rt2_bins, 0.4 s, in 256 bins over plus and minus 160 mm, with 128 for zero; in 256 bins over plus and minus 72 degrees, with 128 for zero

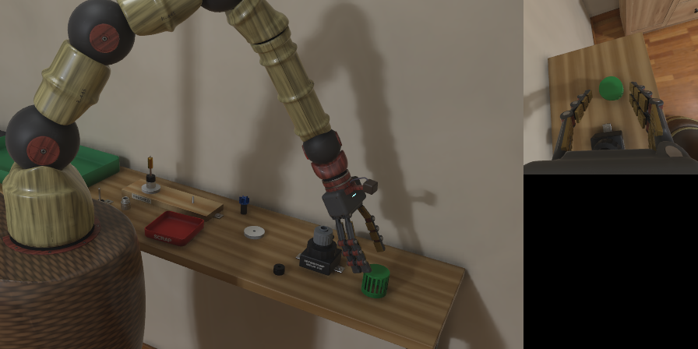R 613 -347 93, 22 -44 -87, -97 -19 -15, 78. Camera -360 -995 792, 63 66 -41, 74 -67 5

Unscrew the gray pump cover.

0 127 131 149 160 117 52 104
